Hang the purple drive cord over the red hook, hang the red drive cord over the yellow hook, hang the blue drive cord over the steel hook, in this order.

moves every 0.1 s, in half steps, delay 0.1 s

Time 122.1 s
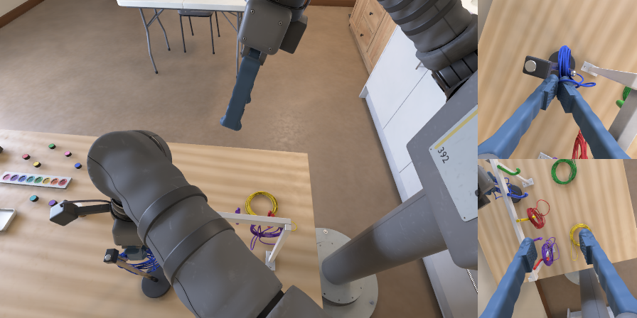C554 R499563320473596497523509597060e559520391 L449619275474594479483517597000e528556233

hold
L499492502504492501500e500506500
L501482503508484502500
L504472508513468506500
L505466510518456508500
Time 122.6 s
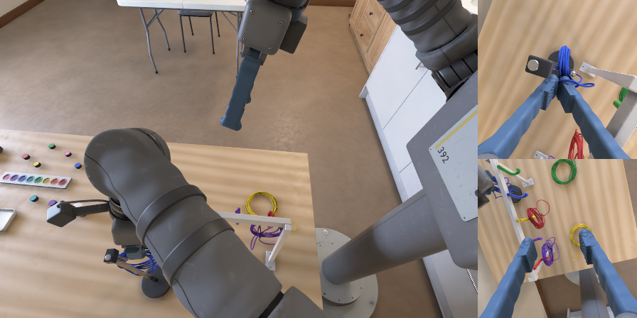C554 R499563320473596497523509597060e559520391 L449617276474594480478515596000e527556233

L504468512522444511500
L502474513524434510500
L502482513524430510500
L499486515523428512500
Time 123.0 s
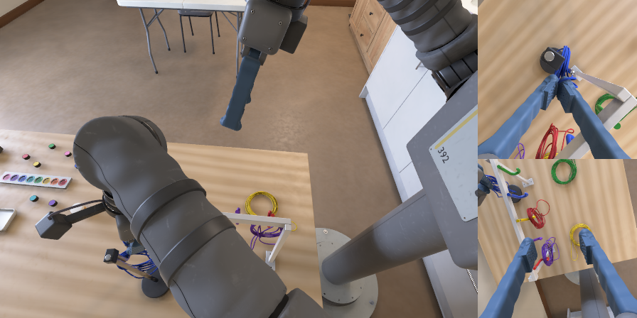C554 R499563320473596497523509597060e559520391 L449612277475595483448501585000e528555232

L497490510521426513500
L492492506519426513500
L489496503517426514500
L485502499515426513500e494516523
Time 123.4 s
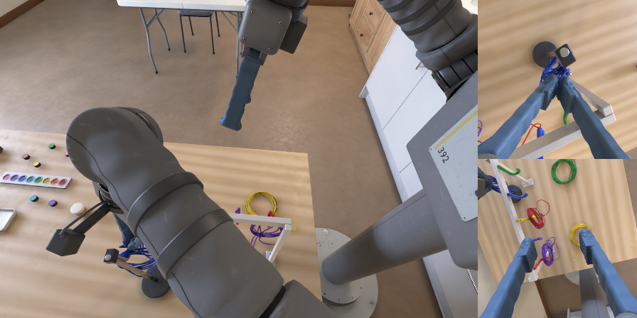C554 R499563320473596497523509597060e559520391 L449610279475595484418488556000e527556234

L480506498512428514500
L474508496508432513500
L472508495503450509500
L473508498500468506500
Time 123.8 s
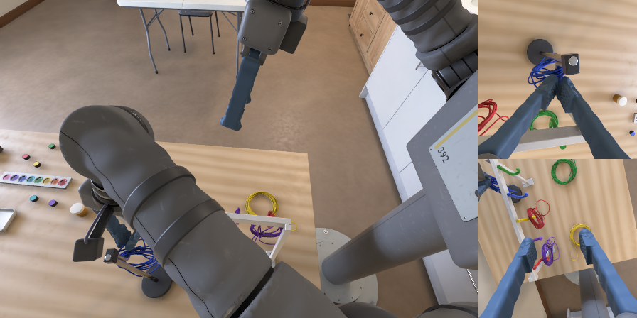C554 R499563320473596497523509597060e559520391 L445611279475595480404479518000e527558239

L480506498
hold
hold
hold
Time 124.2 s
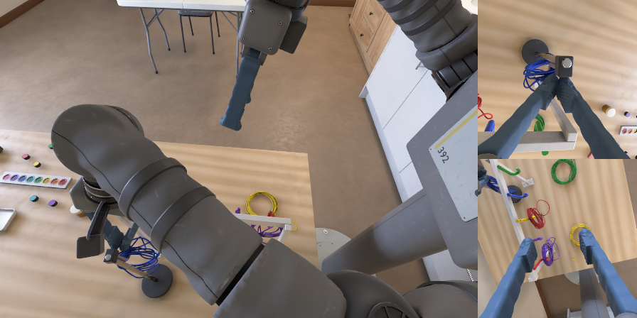C554 R499563320473596497523509597060e559520391 L442612278476594477403477508000e526559245

hold
hold
hold
hold
